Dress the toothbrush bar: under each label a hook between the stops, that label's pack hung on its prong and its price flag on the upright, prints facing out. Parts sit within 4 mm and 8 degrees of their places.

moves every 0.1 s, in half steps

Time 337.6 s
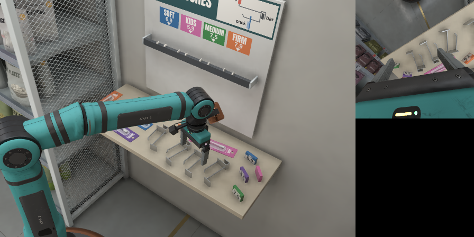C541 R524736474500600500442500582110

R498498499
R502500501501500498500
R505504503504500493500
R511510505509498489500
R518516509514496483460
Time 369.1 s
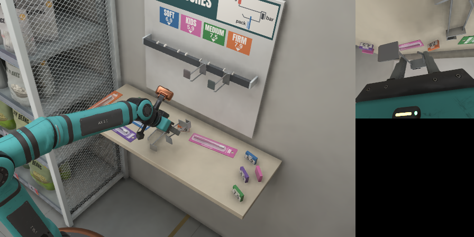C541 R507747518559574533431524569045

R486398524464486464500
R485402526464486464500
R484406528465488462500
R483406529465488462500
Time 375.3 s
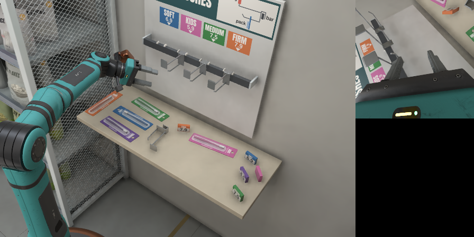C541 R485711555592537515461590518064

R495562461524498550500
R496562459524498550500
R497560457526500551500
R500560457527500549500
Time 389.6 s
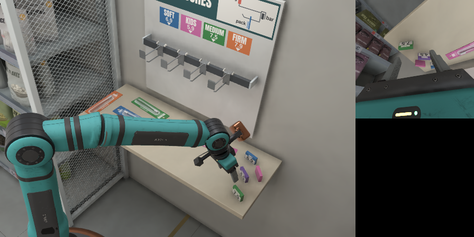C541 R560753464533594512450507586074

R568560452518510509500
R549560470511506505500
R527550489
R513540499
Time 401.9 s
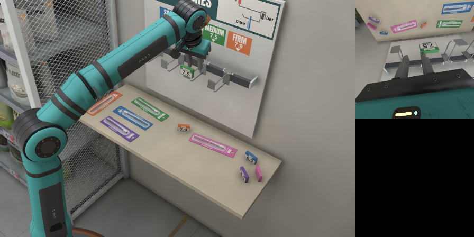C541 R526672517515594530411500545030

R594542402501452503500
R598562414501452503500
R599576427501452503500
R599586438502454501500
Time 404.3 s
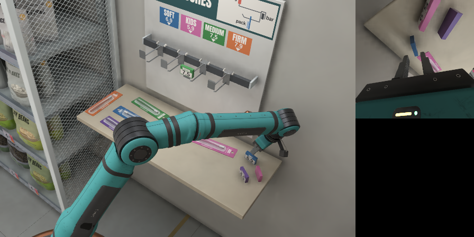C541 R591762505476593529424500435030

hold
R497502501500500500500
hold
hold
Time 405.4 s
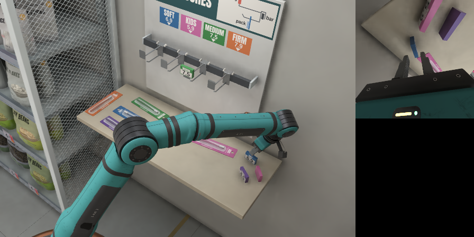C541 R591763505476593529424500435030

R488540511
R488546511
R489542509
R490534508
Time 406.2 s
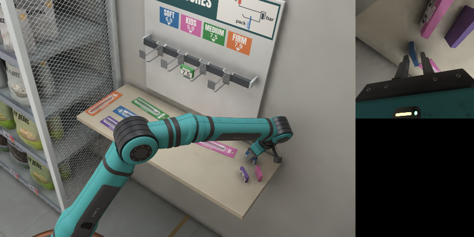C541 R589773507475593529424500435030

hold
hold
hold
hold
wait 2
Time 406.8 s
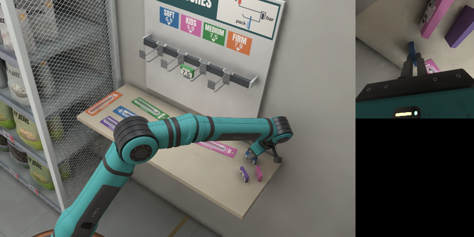C541 R589773507475593529424500435011

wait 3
R497482501
R497466501
R494442498
R484426494
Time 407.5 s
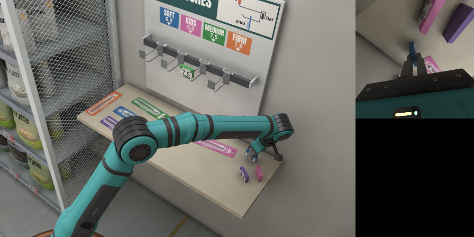C541 R588768507475593529424500435011

R457416486502498501500
R426414475503496499500
R396418465503494499500
R376422459503494499500
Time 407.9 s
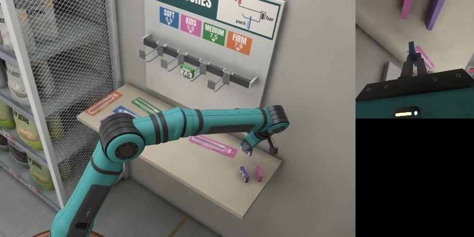C541 R578756503475592529426501433011

R366426459503494499500
R361430463
R360428469503494499500
R359428478
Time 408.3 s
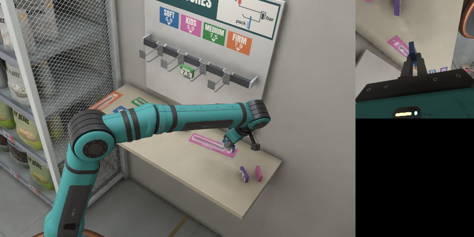C541 R557745497475592530427502431011

R361424489500494500500
R361420499500494500500
R365416508
R366414517500496500500
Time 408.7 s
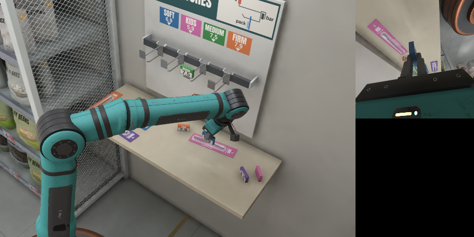C541 R539735497474592529429503429011

R370410526500496500500
R373410536500494500500
R377408543500494500500
R380406550500494500500
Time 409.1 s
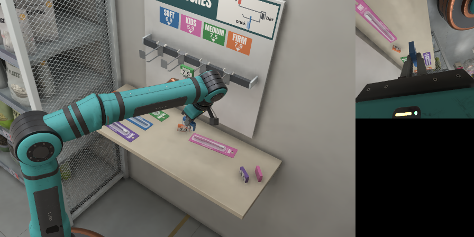C541 R520722501474592528431503428011

R384406555499494502500
R387406562499494502500
R391406567499494502500
R394406573499494502500
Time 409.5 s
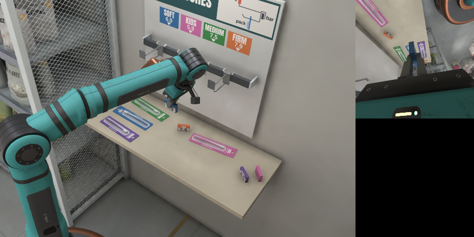C541 R500706511473593527433502425011

R397406578500494500500
R401408583499494502500
R405410588499492502500
R407410592
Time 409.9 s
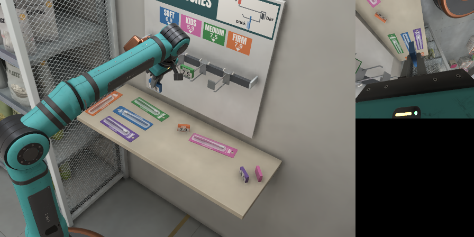C541 R485692523472593524436501423011

R413412598499492502500
R417414603
R422420609501494503500
R431426615501494503500
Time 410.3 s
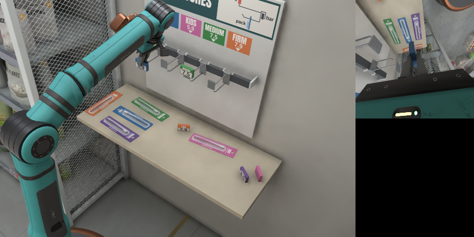C541 R473679539471593523438500421011

R450438618501494503500
R472454614
R498474600500496500500
R519492580
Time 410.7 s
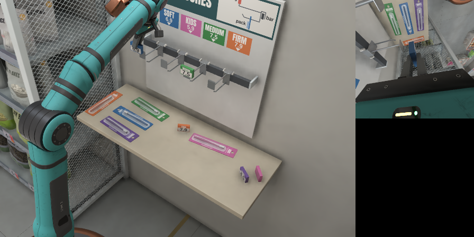C541 R468673556470593521441499420011

R526502555
R524506535502500501500
hold
hold
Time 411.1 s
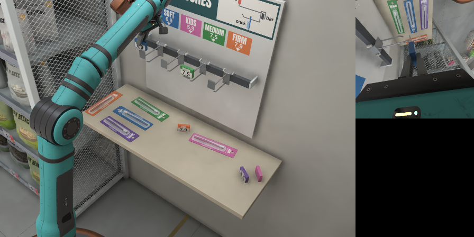C541 R472674562469593522441499419011

R503498499
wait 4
R502498494
hold
hold
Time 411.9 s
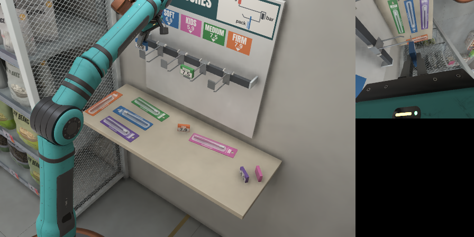C541 R472674562469593522441499419011

hold
hold
R499504497
R500510500501502498500
R500516500
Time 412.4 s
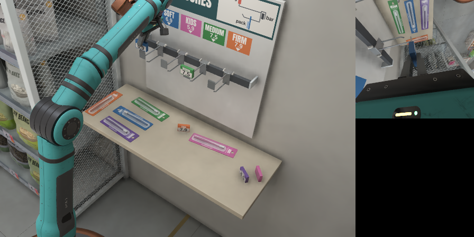C541 R472675562470593522440500420011

R500520500
R501526498
R501530498
R499530497
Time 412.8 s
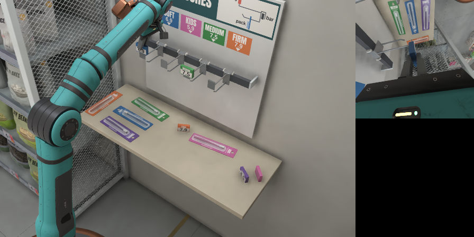C541 R472679563470593522440500420011

R499526497
R499516497
hold
hold
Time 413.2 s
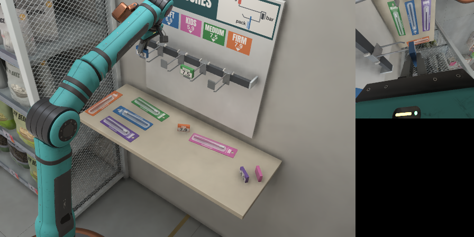C541 R472682563470593522440500420011

hold
hold
R501498496500500500519
hold
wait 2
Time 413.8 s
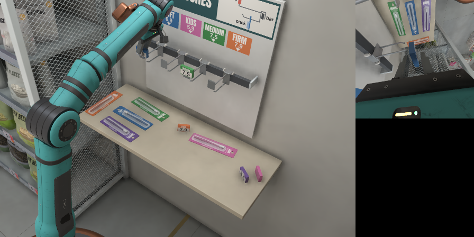C541 R472682563470593522440500420030

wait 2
R499482497
R501466496
R502448487503502499500
R504438472503506499540
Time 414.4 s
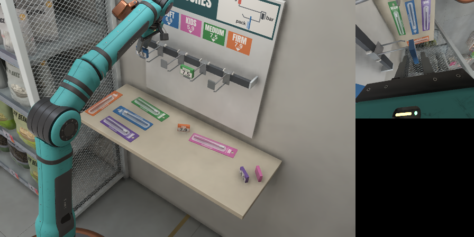C541 R473679563470593522440500420030

R505450438506514499540
R504472404506522499538
R502508381507530500500
R502540371508534498500
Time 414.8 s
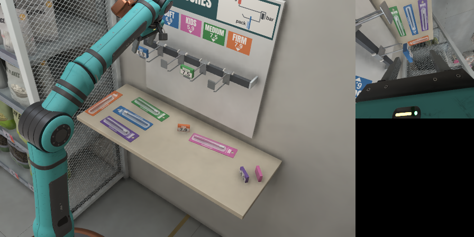C541 R474673554472592527434502425075

R507574382507536500500
R512598395506538499500
R522614413506538499500
R528626430504538501500
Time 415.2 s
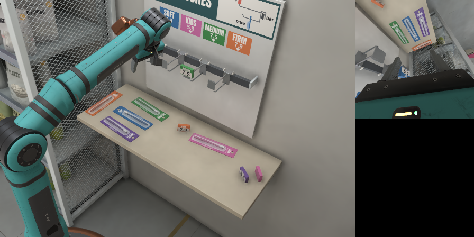C541 R476686535479591536420505441075

R537632445504536501500
R543636457504536501500
R551638467504536501500
R554638473504534501500
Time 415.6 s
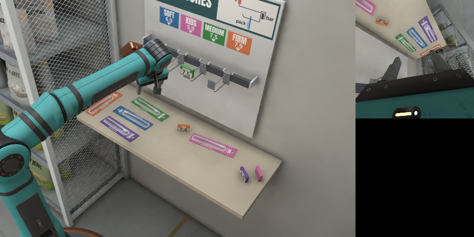C541 R482707528485590542410505457075

R560638482504534501500
R563636492504534501500
R570632503504536501500
R575628514503536502500
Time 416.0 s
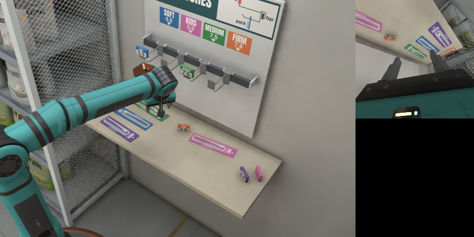C541 R492728526492589546403505474075

R582620528505536503500
R588612542504536505500
R591598558504534505500
R591588573504532505500
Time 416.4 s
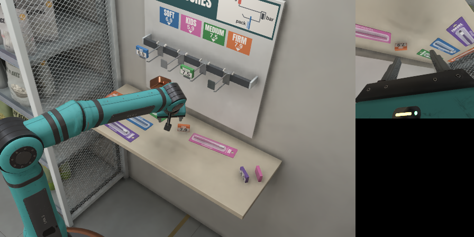C541 R505746532499587548400503493075

R584572580504528505500
R574560580505524503500
R552554566503518502500
R533550551
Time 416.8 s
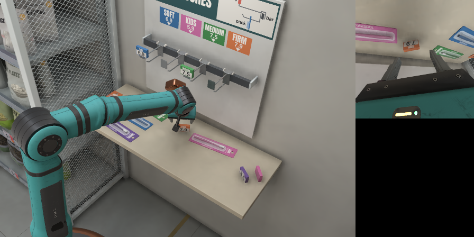C541 R516757544503587550400500507075

R517544533
R507534519
R502520508
hold
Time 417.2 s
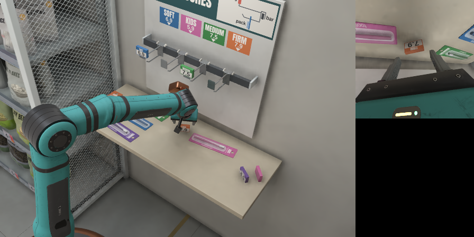C541 R519763548504587550400500509075

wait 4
R498498499
R497498501
hold
hold
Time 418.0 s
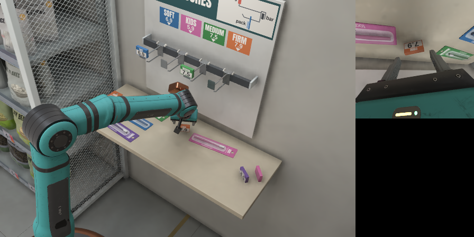C541 R518764549504587550400500509075

hold
hold
R501510503500502500500
R501522506
R502538511
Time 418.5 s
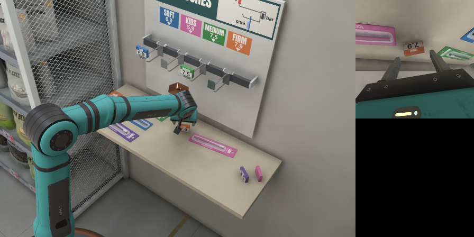C541 R519766550505587550400500510075

R501544513
R502540511
R502532508
R501520506
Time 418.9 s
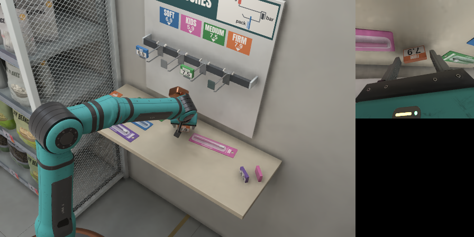C541 R519773552505587550400500510075

hold
hold
R498498499500500500478
hold
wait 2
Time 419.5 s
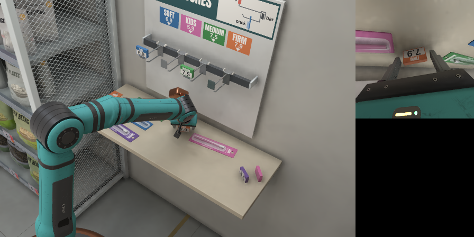C541 R519774552505587550400500510075

hold
hold
R498496499501500498495
hold
hold
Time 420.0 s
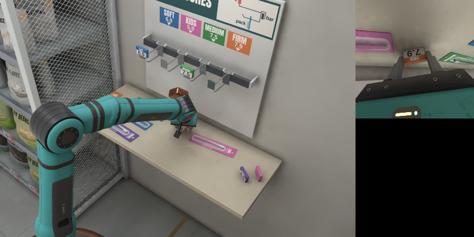C541 R519773552505587550400500510055

R499498497500500500500
hold
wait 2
R498482499
R498466499
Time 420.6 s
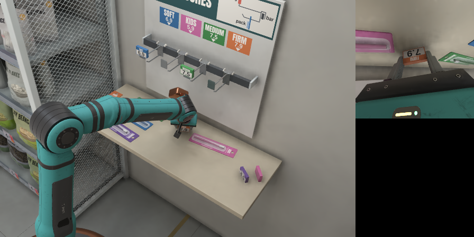C541 R519773552505587550400500510055

R498444496
R494428487
R484424458501504498500
R473426429501506498500
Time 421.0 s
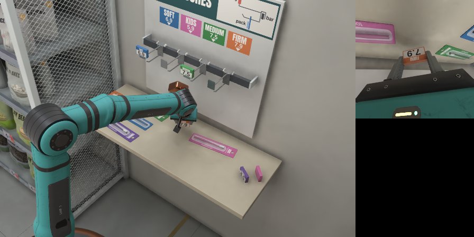C541 R518763549506586550401500511055

R462424402502510497500
R454424388501512496500
R453420382501512496500
R456414382501514496500
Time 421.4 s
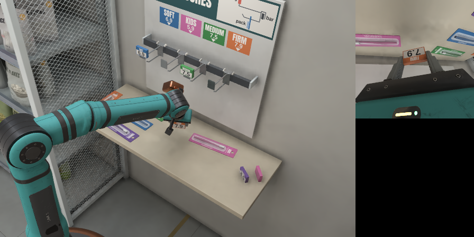C541 R512752533510586550401502517055

R461408385501514496500
R468400390501516496500
R476392395501518498500
R485382403501520498500
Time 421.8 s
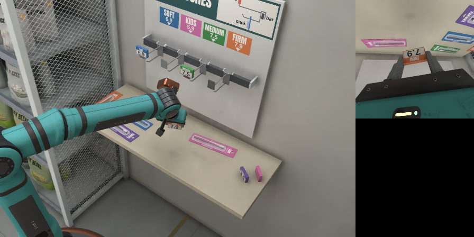C541 R508739518516585550403504524055

R498372417501520498500
R510366427500522500500
R522362442500522500500
R534358453499524502500
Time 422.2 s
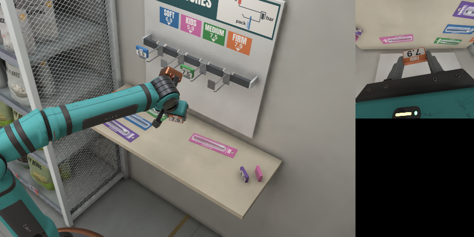C541 R509716505522585548407504536055

R545358465499524502500
R554358476501524503500
R562362486501524503500
R568364495499524504500
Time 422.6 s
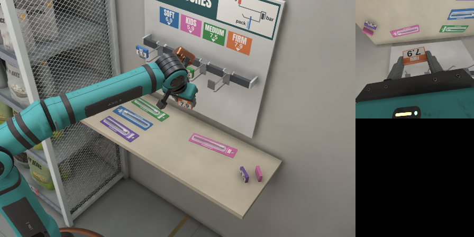C541 R518695501526585545412502547055

R576370505499524504500
R579378514499522504500
R582398528499520502500
R577420539499516502500
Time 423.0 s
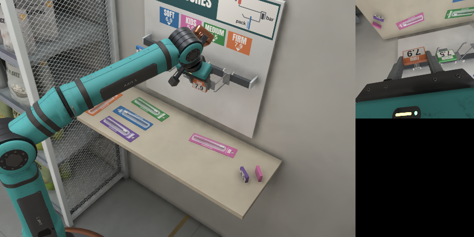C541 R530677504529586541418500557055

R568452550
R555478551
R538498544
R524504533
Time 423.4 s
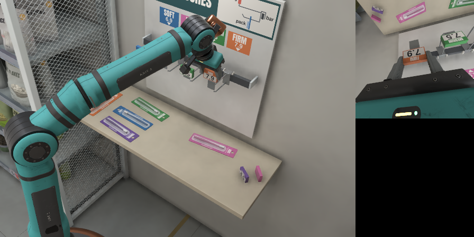C541 R538674511530587540420500560055

R513504521
hold
hold
hold
hold
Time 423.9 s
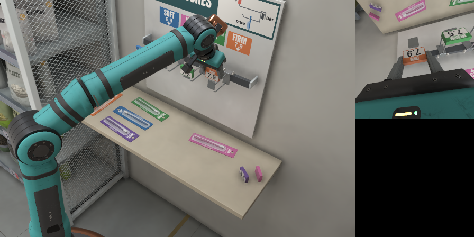C541 R540674513530587540420500560055

R497506501499500502500
R497514501
R497520501498500503500
R497522501
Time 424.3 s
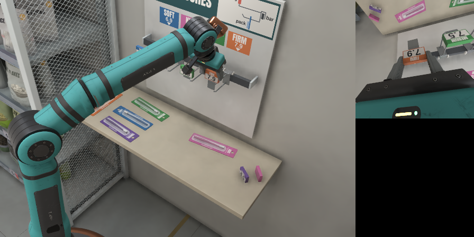C541 R540677514529587539420500560055

R497526501
R497530501
R498530499
R498526499
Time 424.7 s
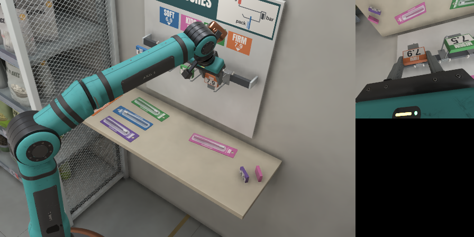C541 R540681514529587539420500560055

R498516499
hold
hold
hold
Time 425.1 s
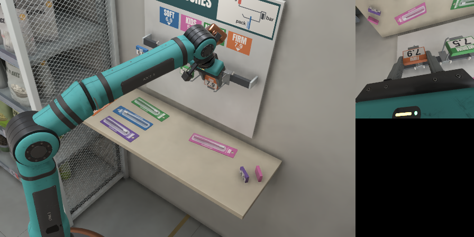C541 R540683514529587539420500560055

R498500499500500500519
hold
hold
hold
